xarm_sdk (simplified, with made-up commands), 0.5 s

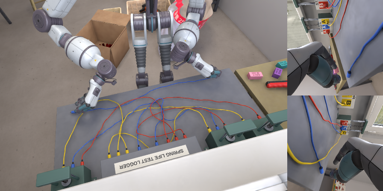R 471 -441 62, 8 -87 -48, 100 6 6, 9, tips 21 37 153, 24 80 155, 8 54 93. L 307 333 62, -28 83 -49, -93 -35 -6, 10, tips 22 -37 153, 23 -80 155, 9 -55 93. Camera 966 -82 828, -57 -1 -82, 6 100 -6
right.set_servo_cartesian([470.7, -440.6, 61.8, 173.3, 60.8, 87.7])
right.set_gripper_position(67)
right.move_thumb(21.2, 37.2, 153.3)
right.move_index(23.6, 79.7, 155.4)
right.move_middle(8.1, 54.4, 92.7)
left.set_servo_cartesian([307.4, 332.8, 61.9, -173.3, 60.6, -63.6])
left.set_gripper_position(73)
left.move_thumb(21.5, -36.6, 153.1)
left.move_index(23.3, -79.7, 154.8)
left.move_middle(8.7, -54.6, 92.6)

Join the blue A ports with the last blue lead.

right.set_servo_cartesian([469.2, -464.0, 23.5, 173.5, 60.3, 84.9])
right.set_gripper_position(66)
right.move_thumb(21.3, 37.3, 153.3)
right.move_index(23.5, 79.6, 155.4)
right.move_middle(8.0, 54.4, 92.8)
left.set_servo_cartesian([295.4, 353.2, 24.2, -173.7, 60.2, -63.3])
left.set_gripper_position(72)
left.move_thumb(21.7, -36.5, 153.1)
left.move_index(23.2, -79.6, 154.8)
left.move_middle(8.4, -53.9, 92.4)
